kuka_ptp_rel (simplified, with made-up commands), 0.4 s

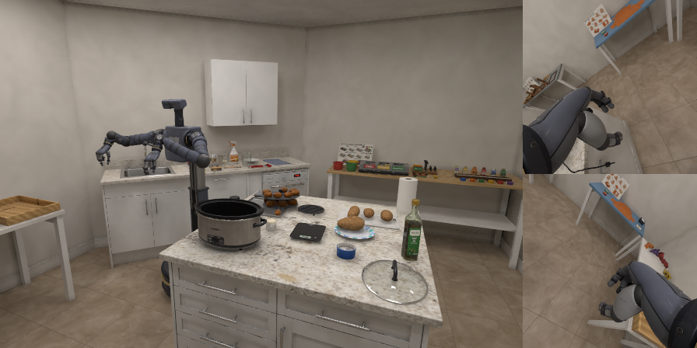R joints 64 69 -53 117 69 -73 30, 522 -290 287, 0 -1 -100, 97 26 0, 22, tips 15 21 124, 15 73 126, 7 43 74, -10 40 66, -21 39 59. L joints 58 50 -43 122 44 -106 66, 520 256 294, 0 0 -100, -94 -34 0, 49, tips 15 -15 124, 24 -79 126, 6 -79 126, -10 -40 66, -22 -39 59. Torso joints 864. Base. Camera 1655 1932 715, -79 -57 -22, -58 81 0

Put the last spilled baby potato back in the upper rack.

R: PTP_REL {A1 0.01, A2 -0.12, A3 -0.04, A4 -0.17, A5 -0.03, A6 -0.01, A7 -0.07}
R: GRIP(21.9)
L: PTP_REL {A1 0.02, A2 -0.07, A3 -0.05, A4 -0.17, A5 -0.05, A6 0.07, A7 -0.07}
L: GRIP(49.3)
SET_base({forward 109.6, left 7.2, turn_left 7.90})
